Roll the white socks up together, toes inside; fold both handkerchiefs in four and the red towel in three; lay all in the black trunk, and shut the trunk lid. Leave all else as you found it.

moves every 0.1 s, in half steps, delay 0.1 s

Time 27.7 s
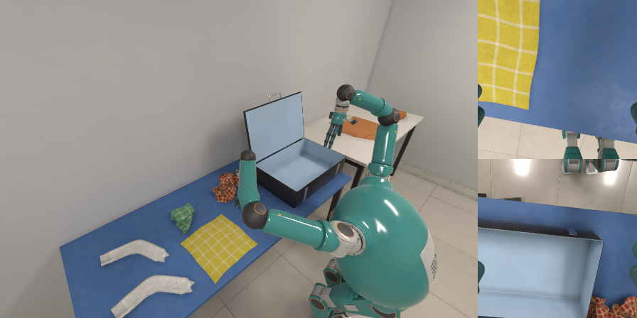C534 R618643500500600500435500424126t500425646i512574647m488574647e684619510 L508702460500600499564501576126t500575645i512426647m488426647e513655387

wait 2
R503500504
R506498510500500504500
R510496516499500506500e519506503
R511496522498502508500e523508503
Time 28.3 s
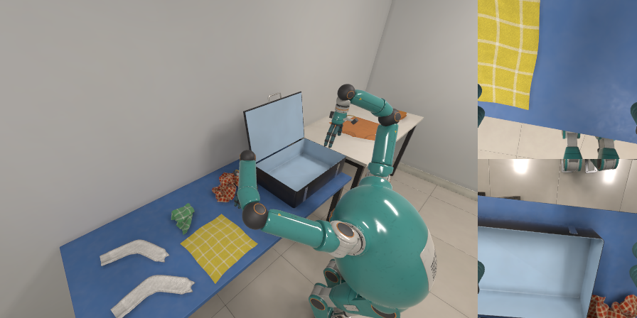C534 R618643502498600500435499424126t500425646i512574647m488574647e685619511 L508702460500600499564500577126t500575645i512426647m488426647e513655387

R516496526499502511500e529512506
R519496533498500512500e536516510
R523496539497500514500e539520511
R523500543496500516500e540524514
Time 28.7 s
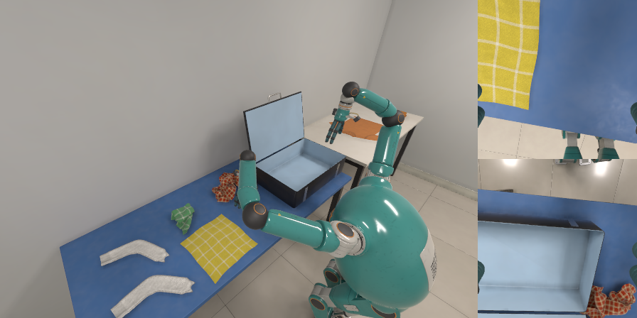C534 R622642509489599498435491425126t500425646i512574647m488574647e693623513 L508702460500600499564500577126t500575645i512426647m488426647e513655387

R523504546496498516500e543530518
R524506549497496519500e543534520
R525510551496494521500e543540522
R522516552494494520500e538546527
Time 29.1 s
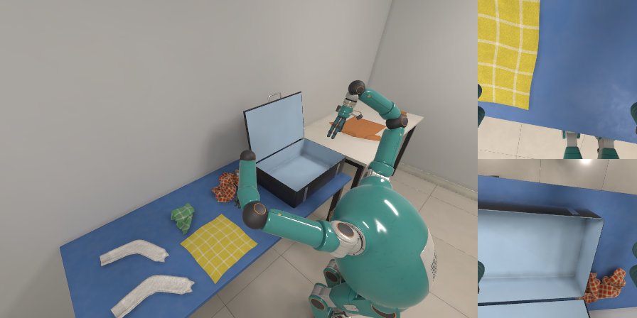C534 R627643518477597495438481424126t500425646i512574647m488574647e700628516 L508702460500600499564500577126t500575645i512426647m488426647e513655387

R516522551494490520500e532550530
R509526552494488520500e527554534
R502532548494484520500e518558539
R491538543494482520500e510558541
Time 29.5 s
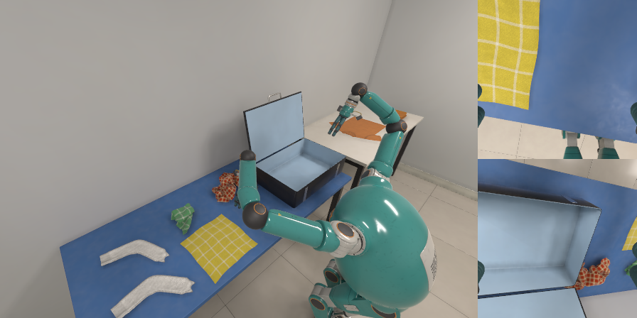C534 R629647529463592488448469421126t500425646i512574647m488574647e707639523 L508702460500600499564500577126t500575645i512426647m488426647e513655387

R479542536495478518500e498558542
R467542528497474519500e489556544
R459544519498472517500e478554547
R448542509500470513500e466546543
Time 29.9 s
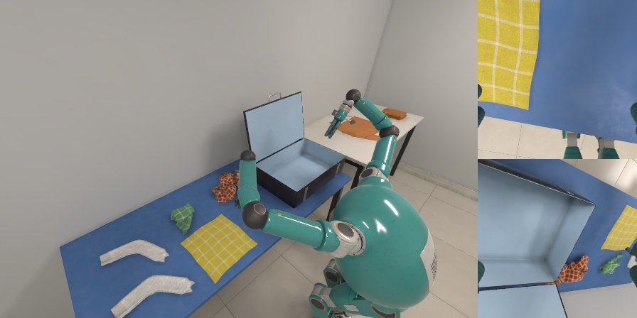C534 R624656536453585477468460414126t500425646i512574647m488574647e708652532 L508702460500600499564500577126t500575645i512426647m488426647e513655387

R437542499502466513500e455540542
R430540488504464513500e447534540
R424534476507464513500e440526537
R424530465508462511500e437516530
